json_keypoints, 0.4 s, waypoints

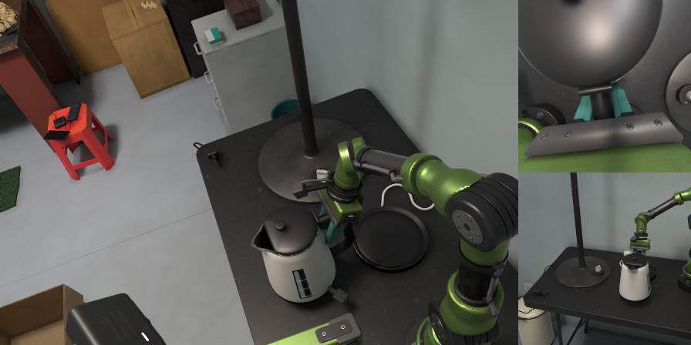R 280 127 175, -1 32 -95, 100 1 0, 28. Camera -231 280 1012, 66 -6 -75, -30 -94 -19
{"arm": {"points": [280.6, 89.5, 288.6, 255.8, 127.1, 174.8, 304.0, 127.5, 174.6]}}

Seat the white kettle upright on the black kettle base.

{"arm": {"points": [281.2, 86.8, 290.9, 270.6, 128.9, 178.6, 290.6, 129.1, 178.6]}}
